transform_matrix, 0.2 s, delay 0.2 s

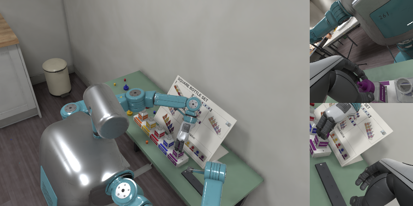R 440 -341 153, -1 0 -100, 92 39 -1, 25, tips 15 27 124, 24 67 125, 6 66 125. L 480 -107 102, -1 0 -100, 82 57 -1, 23, tips 19 -27 124, 25 -67 125, 5 -63 125. Base. Camera -148 -657 1092, 47 58 -66, 81 -59 6
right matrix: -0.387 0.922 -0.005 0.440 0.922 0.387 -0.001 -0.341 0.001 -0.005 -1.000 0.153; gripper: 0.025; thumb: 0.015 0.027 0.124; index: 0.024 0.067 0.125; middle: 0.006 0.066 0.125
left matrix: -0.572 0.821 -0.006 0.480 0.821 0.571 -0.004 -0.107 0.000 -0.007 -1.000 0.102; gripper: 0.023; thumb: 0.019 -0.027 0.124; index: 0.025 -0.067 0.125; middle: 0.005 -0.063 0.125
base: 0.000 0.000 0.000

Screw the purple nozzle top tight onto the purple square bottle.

right matrix: -0.387 0.922 -0.005 0.439 0.922 0.387 -0.001 -0.341 0.001 -0.005 -1.000 0.153; thumb: 0.015 0.027 0.125; middle: 0.006 0.067 0.125
left matrix: -0.564 0.826 -0.006 0.479 0.826 0.564 -0.004 -0.107 0.000 -0.007 -1.000 0.108; gripper: 0.028; thumb: 0.019 -0.025 0.124; index: 0.025 -0.070 0.126; middle: 0.005 -0.066 0.125
